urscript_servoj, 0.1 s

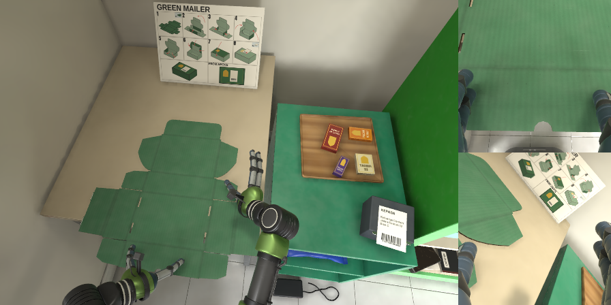R joints 13 20 79 46 -77 -11, 759 -220 94, 92 33 -21, 37 -56 74, 126, tips 0 -75 146, 12 74 147, -12 74 147. L joints -29 -12 118 23 -60 96, 482 3 27, 64 0 -77, -7 -100 -5, 126, tips 0 75 145, 12 -74 147, -12 -74 147. Torso joints 511. Base. Camera 391 -256 859, 49 9 -87, 12 -99 -4
servoj([0.2204, 0.3542, 1.3777, 0.7960, -1.3472, -0.1916]) # right
rq_move(0) # right
set_thumb([0.000, -0.075, 0.146]) # right
set_index([0.012, 0.074, 0.147]) # right
set_middle([-0.012, 0.074, 0.147]) # right
servoj([-0.5104, -0.2035, 2.0670, 0.4047, -1.0515, 1.6814]) # left
rq_move(0) # left
set_thumb([0.000, 0.075, 0.145]) # left
set_index([0.012, -0.074, 0.147]) # left
set_middle([-0.012, -0.074, 0.147]) # left
set_torso([0.511])
set_base([0.000, 0.000, 0.0000])

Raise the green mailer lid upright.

servoj([0.2880, 0.4609, 1.2027, 0.7984, -1.3363, -0.6716]) # right
servoj([-0.5151, -0.2163, 2.0186, 0.4199, -0.9947, 1.6564]) # left
